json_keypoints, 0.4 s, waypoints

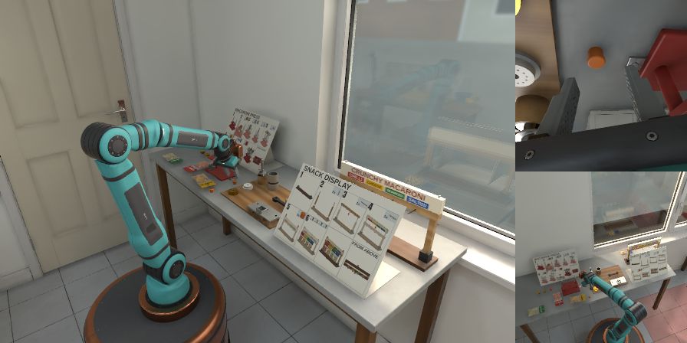R 440 296 56, 32 27 -91, -63 77 0, 48. Base. Camera 98 -1203 779, 27 87 -42, 95 -31 -2
{"arm": {"points": [401.3, 264.2, 164.5, 461.8, 269.8, 55.5, 418.5, 322.7, 55.6]}, "base": [0.0, 0.0, 0.000]}

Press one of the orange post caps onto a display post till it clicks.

{"arm": {"points": [409.2, 266.3, 127.5, 469.7, 271.8, 18.5, 426.4, 324.7, 18.7]}}
